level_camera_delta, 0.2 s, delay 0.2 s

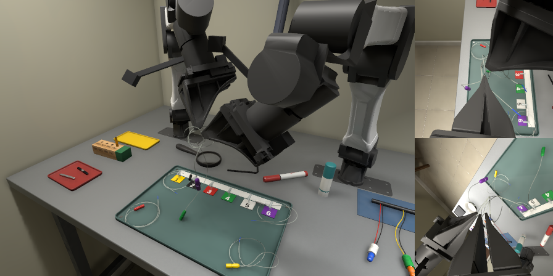R -21 170 391, 31 80 -51, -27 59 76, 6. L -2 177 366, -62 73 29, 59 18 79, 0. Camera 422, 0 46 89, 100 1 0

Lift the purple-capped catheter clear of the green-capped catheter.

R500500500 L500500500500500500500
